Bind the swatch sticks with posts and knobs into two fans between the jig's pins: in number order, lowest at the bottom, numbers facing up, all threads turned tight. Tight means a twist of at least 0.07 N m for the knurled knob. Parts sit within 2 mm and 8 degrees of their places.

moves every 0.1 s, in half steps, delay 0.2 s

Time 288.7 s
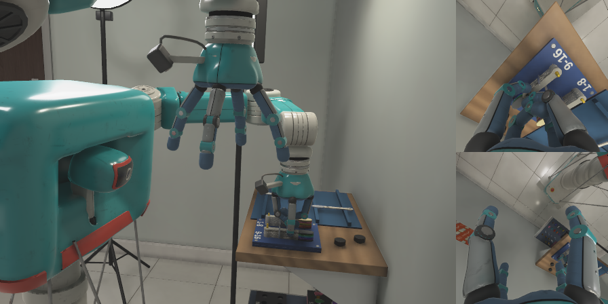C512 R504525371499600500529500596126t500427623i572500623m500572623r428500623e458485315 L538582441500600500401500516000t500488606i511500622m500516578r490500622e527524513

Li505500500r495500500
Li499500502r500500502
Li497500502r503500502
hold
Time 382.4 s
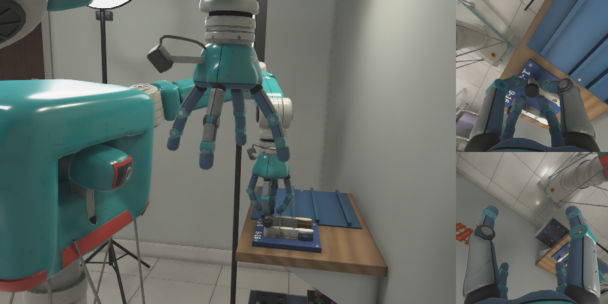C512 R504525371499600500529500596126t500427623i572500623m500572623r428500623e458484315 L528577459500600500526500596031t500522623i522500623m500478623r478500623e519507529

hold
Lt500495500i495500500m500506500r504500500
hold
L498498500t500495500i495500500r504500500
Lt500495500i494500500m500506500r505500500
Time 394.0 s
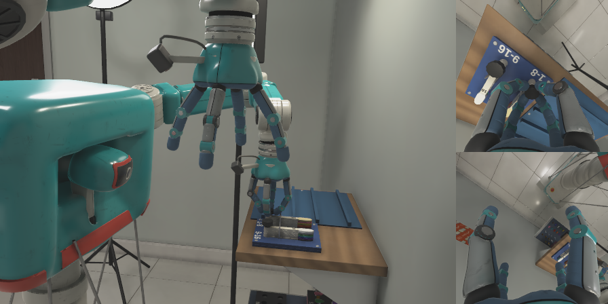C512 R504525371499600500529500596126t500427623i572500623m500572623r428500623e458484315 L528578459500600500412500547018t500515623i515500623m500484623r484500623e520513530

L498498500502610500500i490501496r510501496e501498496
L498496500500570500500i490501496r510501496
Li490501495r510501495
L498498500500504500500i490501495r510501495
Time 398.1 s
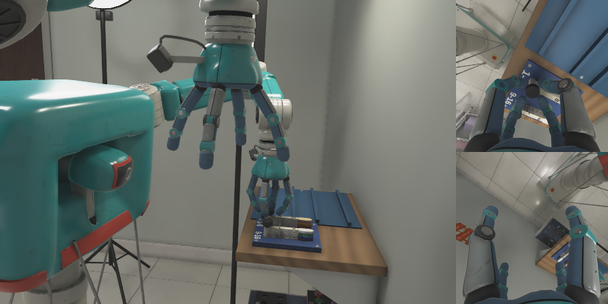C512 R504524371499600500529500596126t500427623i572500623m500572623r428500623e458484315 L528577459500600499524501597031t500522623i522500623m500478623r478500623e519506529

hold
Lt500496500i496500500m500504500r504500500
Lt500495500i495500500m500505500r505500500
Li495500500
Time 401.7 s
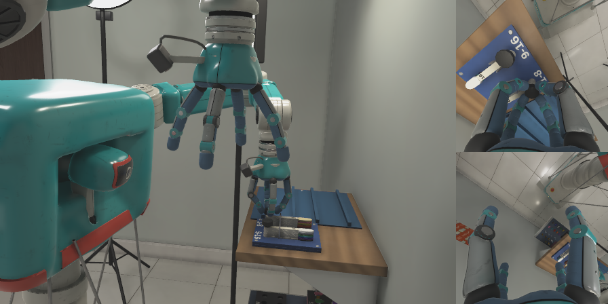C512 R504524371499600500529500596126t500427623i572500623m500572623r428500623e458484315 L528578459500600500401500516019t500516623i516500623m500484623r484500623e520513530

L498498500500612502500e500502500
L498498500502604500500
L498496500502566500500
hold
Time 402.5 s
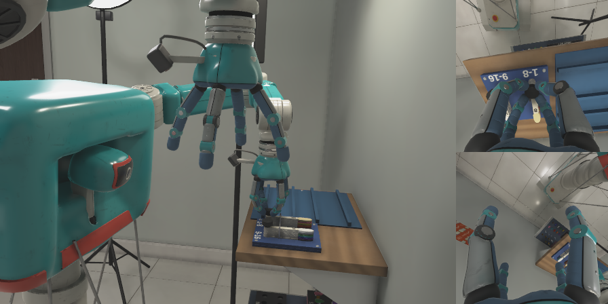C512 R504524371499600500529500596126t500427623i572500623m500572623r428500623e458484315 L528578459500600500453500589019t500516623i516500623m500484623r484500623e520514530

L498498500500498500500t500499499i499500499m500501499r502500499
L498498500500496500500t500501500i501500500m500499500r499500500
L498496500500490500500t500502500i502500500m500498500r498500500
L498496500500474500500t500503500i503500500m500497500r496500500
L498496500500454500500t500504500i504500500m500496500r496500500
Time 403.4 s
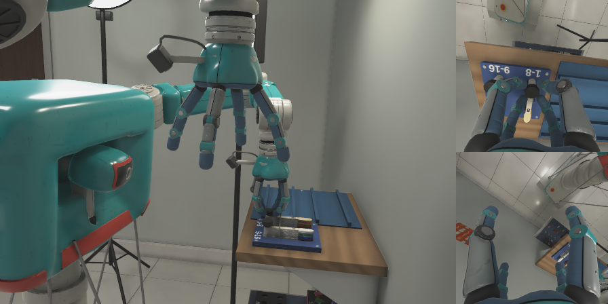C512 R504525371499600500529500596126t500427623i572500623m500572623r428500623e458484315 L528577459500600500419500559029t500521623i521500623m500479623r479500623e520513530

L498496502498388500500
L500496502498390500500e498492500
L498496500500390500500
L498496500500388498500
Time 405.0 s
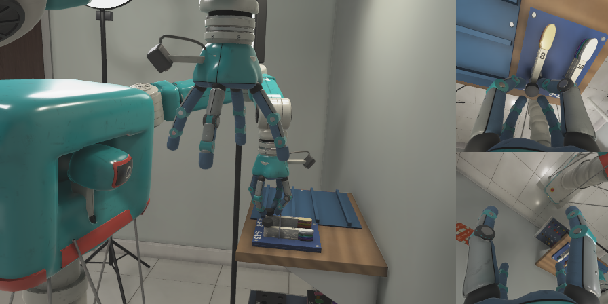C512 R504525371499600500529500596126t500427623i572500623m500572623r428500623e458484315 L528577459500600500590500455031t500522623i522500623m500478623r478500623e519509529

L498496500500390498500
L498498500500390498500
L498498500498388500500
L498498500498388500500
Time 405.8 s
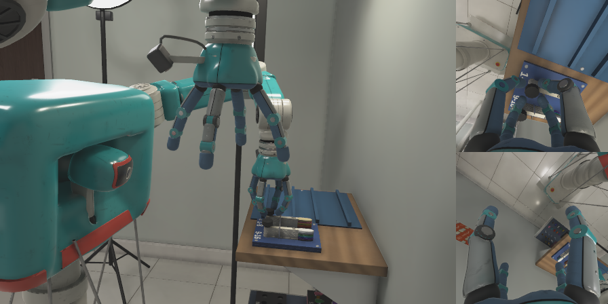C512 R504525371499600500529500596126t500427623i572500623m500572623r428500623e458484315 L528577459500600500537500593031t500522623i522500623m500478623r478500623e519505528

hold
hold
Lt500496500i496500500m500504500r505500500
Li495500500m500505500
L500498500t500496500r506500500
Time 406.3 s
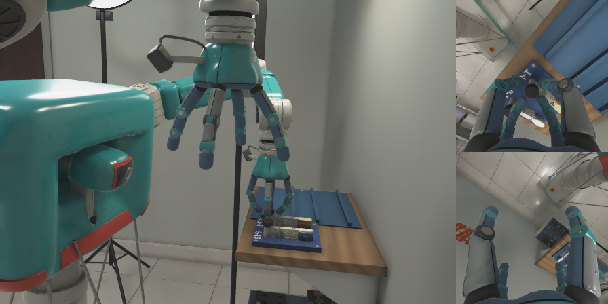C512 R504525371499600500529500596126t500427623i572500623m500572623r428500623e458484315 L528577459500600500519500598031t500522623i522500623m500478623r478500623e519505528

Lt500496500i495500500m500505500r506500500
Lt500496500i495500500m500505500r506500500
Lt500496500i499500500m500505500r501500499
Lt500498499i495500498m500504498r506500497
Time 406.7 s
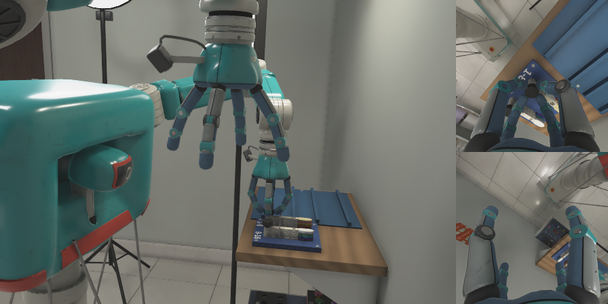C512 R504525371499600500529500596126t500427623i572500623m500572623r428500623e458484315 L528577459500600500519500598022t500517623i518500624m500483623r483500624e519505528

Lt500497498i493500496m500506496r508500496
L498498500500504500500
L498498500500522500500m500505497r507500497
L498496500500548500500m500505498
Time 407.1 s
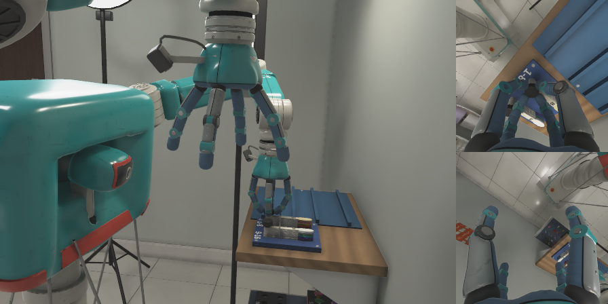C512 R504525371499600500529500596126t500427623i572500623m500572623r428500623e458484315 L528577459500600500520500598020t500517623i517500623m500484623r484500623e519505528

L498496500500578500500
L498498500500600500500
L498498500502610500500
L498498500502614500500e500500502
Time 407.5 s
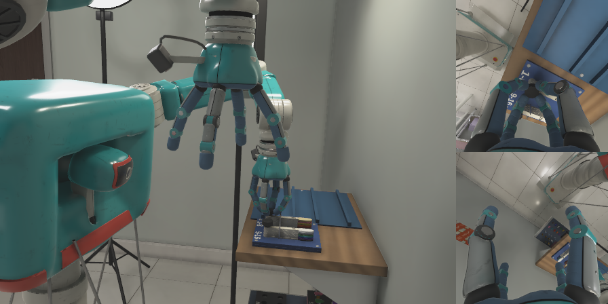C512 R504525371499600500529500596126t500427623i572500623m500572623r428500623e458484315 L528577459500600500559500581020t500517623i517500623m500484623r484500623e519507529

L498498500500614500500
L498498500500614500500
L498498500500614500500
L498498500502614500500
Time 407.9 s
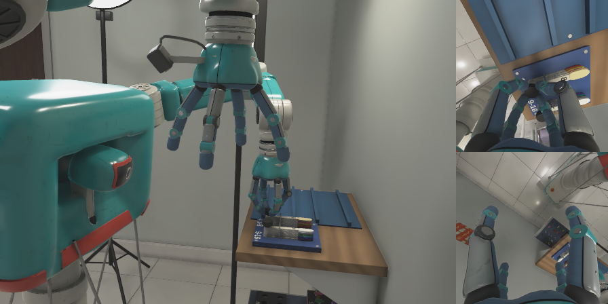C512 R504525371499600500529500596126t500427623i572500623m500572623r428500623e458484315 L528577459500600500600500510020t500517623i517500623m500484623r484500623e519508529

L498498500502614500500e500500502
L498498500500614500500
L498498502500616500500
L498498502500614500500
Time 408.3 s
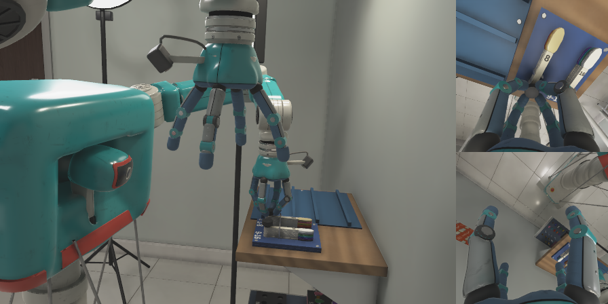C512 R504524371499600500529500596126t500427623i572500623m500572623r428500623e458484315 L528577459500600500573500432020t500517623i517500623m500484623r484500623e520509529

L500498500502614500500
L500498500502612500500e502500498
L498496500500602500500
L498496500500590500500
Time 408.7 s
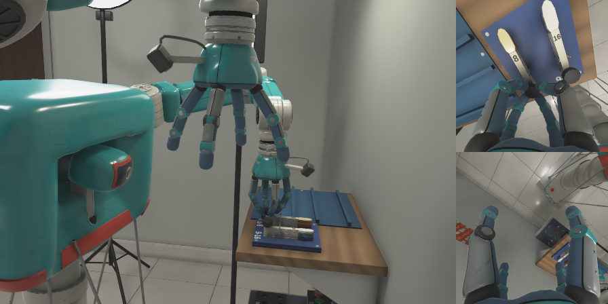C512 R504525371499600500529500596126t500427623i572500623m500572623r428500623e458484315 L528578459500600500497500400020t500517623i517500623m500484623r484500623e520510529

L498498500500586500500
L500498500500584500500
L498498500500584500500
L498496500502584500500e500496500
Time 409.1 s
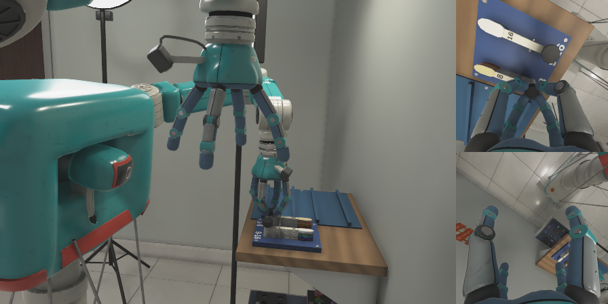C512 R504525371499600500529500596126t500427623i572500623m500572623r428500623e458484315 L528578459500600500435500424020t500517623i517500623m500484623r484500623e520511530

L498496500502586500500
L498498500500586500500
L498498500500584500500
L498498500500584500500
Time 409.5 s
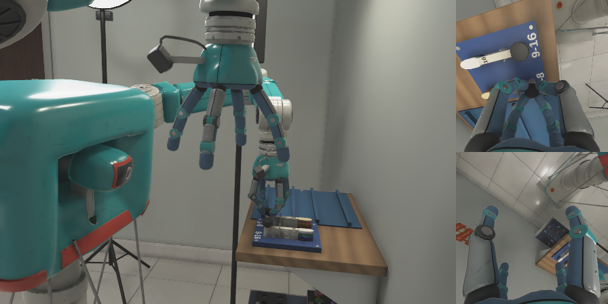C512 R504525371499600500529500596126t500427623i572500623m500572623r428500623e458484315 L528577459500600500403500477020t500517623i517500623m500483623r484500623e520512530

L498498500500584500500
L498496500500584500500e500496498
L498496500502586500500
L498498500502580500500
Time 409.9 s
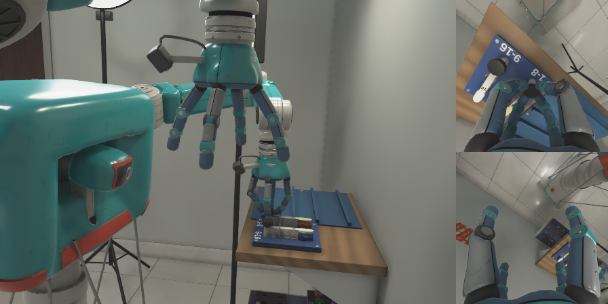C512 R504524371499600500529500596126t500427623i572500623m500572623r428500623e458484315 L528578459500600500407500538020t500516623i517500623m500484623r485500623e520512530

L498498500500552500500
hold
hold
hold
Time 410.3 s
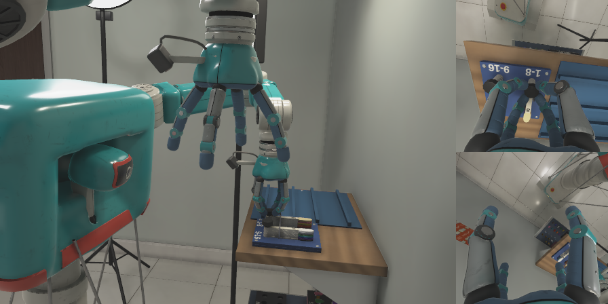C512 R504525371499600500529500596126t500427623i572500623m500572623r428500623e458484315 L529578459500600500434500575020t500517623i517500623m500484623r485500623e520513530

hold
hold
hold
L498496498500530500500
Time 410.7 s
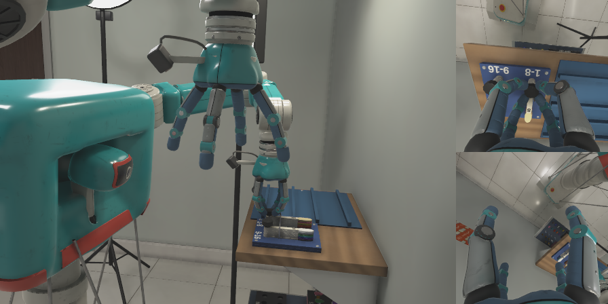C512 R504525371499600500529500596126t500427623i572500623m500572623r428500623e458484315 L529578459500600500434500575020t500517623i517500623m500484623r485500623e520513530

L498496498500554500500t500496498i494501498m501505498r506501498
L498498500500542500500
hold
hold
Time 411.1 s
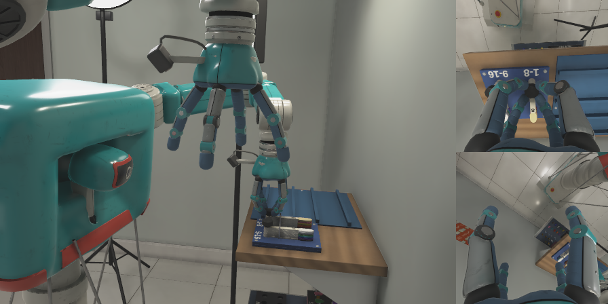C512 R504525371499600500529500596126t500427623i572500623m500572623r428500623e458484315 L529578459500600500453500588020t500516623i517500623m500484623r484500623e520513530

hold
hold
hold
hold
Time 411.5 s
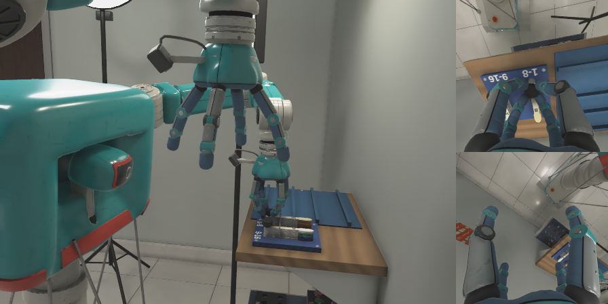C512 R504525371499600500529500596126t500427623i572500623m500572623r428500623e458484315 L529578459500600500456500590020t500516622i517500623m500483623r484500624e520513530

L498496500500526500500
L498496500500550500500
L498498500500538500500
hold
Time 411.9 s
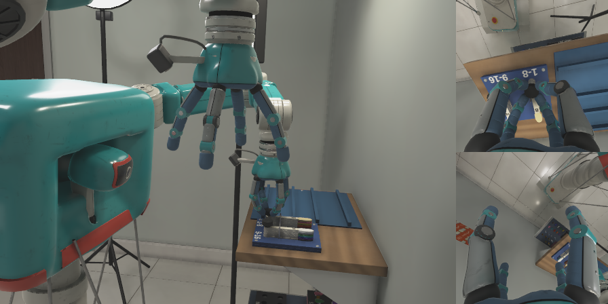C512 R504525371499600500529500596126t500427623i572500623m500572623r428500623e458484315 L528577459500600500468500595020t500516622i517500623m500483623r484500624e520514530

hold
Lt500498499i495500498m501504498r504500498
Lt500499499i498500499m500501499r502500499
L498498500500496500500t500501500i501500500m500499500r499500500
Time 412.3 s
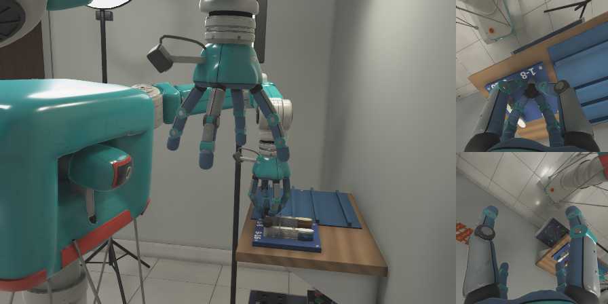C512 R504525371499600500529500596126t500427623i572500623m500572623r428500623e458484315 L528577459500600500478500598020t500516622i517500623m500483623r484500624e520514530

L498496500500490500500t500502500i502500500m500498500r498500500
L498496500500474500500t500503500i504500500m500497500r497500500
L498494500500456500500t500504500i504500500m500496500r496500500
L498494500500434500500t500502500r494500500e499488496
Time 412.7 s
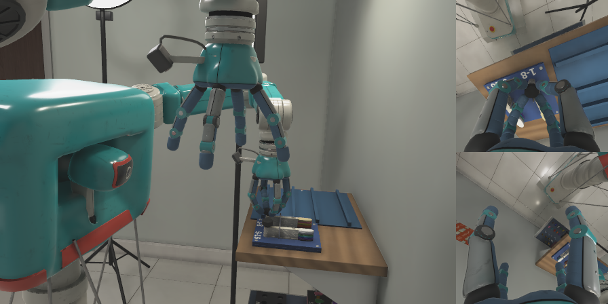C512 R504525371499600500529500596126t500427623i572500623m500572623r428500623e458484315 L528577459500600500469500595024t500519623i519500623m500482623r483500624e520514530

L498494500500418498500t500502500r496500500
L498496500500412498500
L500496500500410500500
L500498500498410500500t500501501
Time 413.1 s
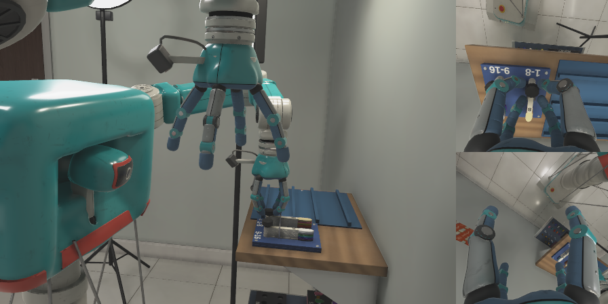C512 R504525371499600500529500596126t500427623i572500623m500572623r428500623e458484315 L528577459500600500423500564030t500521623i522500623m500478623r478500624e520512530

L498498500498410500500
L498498502500410500500e500494498
L498500500500416500500
L498500498500446498500
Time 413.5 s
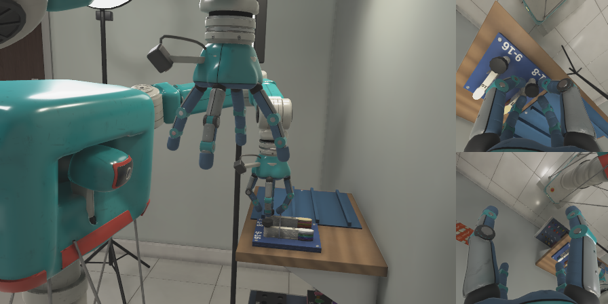C512 R504524371499600500529500596126t500427623i572500623m500572623r428500623e458484315 L528577459500600500400500502031t500522623i522500623m500478623r478500624e520512530

hold
hold
L498496500500500500500
hold
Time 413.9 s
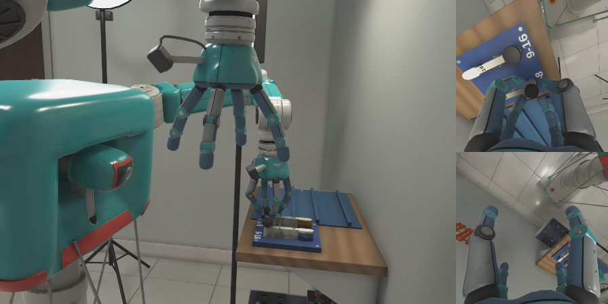C512 R504525371499600500529500596126t500427623i572500623m500572623r428500623e458484315 L528577459500600500402500478031t500522623i522500623m500478623r478500624e520512530

Lt500495500i495500500m500504500r505500500
Lt500494500i494500500m500505500r506500500
Lt500494500r506500500
Lt500494499i494500499m500505500r506500499
Lt500494500i494500500m500505500r506500500
Lt500498499i496500499m500503499r504500499
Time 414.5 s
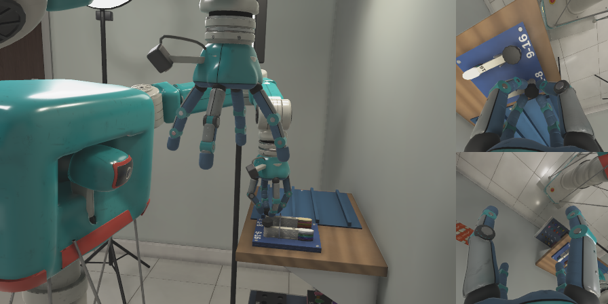C512 R504525371499600500529500596126t500427623i572500623m500572623r428500623e458484315 L528577459500600500402500478022t500517624i518500624m500482623r482500624e520512530

Lt500496497i493500496m500507496r508500496
Lt500496497
L500498502500504500500r507500496
L500498500500524500500i494500497
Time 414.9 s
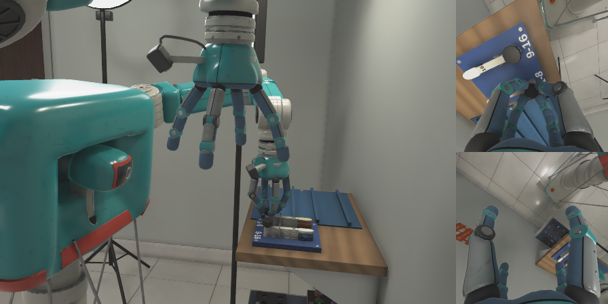C512 R504525371499600500529500596126t500427623i572500623m500572623r428500623e458484315 L528577459500600500402500478020t500516623i516500624m500483623r484500624e520512530

L498498500500546500500
L498498500500562500500
L498498500500572500500
L498498500500576500500e500496498
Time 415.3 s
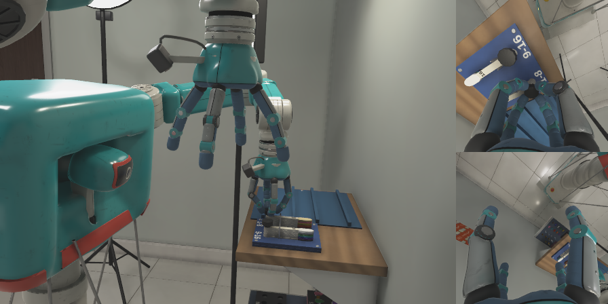C512 R504525371499600500529500596126t500427623i572500623m500572623r428500623e458484315 L528577459500600500400500502019t500516623i516500623m500483623r484500623e520512530

L498498500500572500500
L500498500500546500500
L500498500500518500500
hold
